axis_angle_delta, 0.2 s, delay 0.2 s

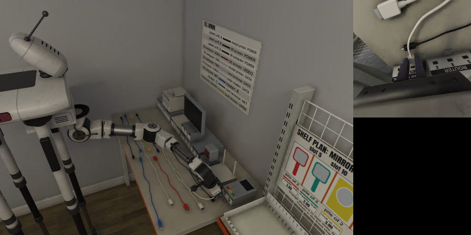R 814 -424 836, 42 0 -91, 0 100 0, 16. Base. Camera 290 -1094 1850, 34 77 -55, 92 -40 0

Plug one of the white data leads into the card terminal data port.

position: 1.4 -0.4 0.1; rotation: 0.28 0.64 0.72 0.7; gripper: 0.0
base: 0.0 0.0 0.0
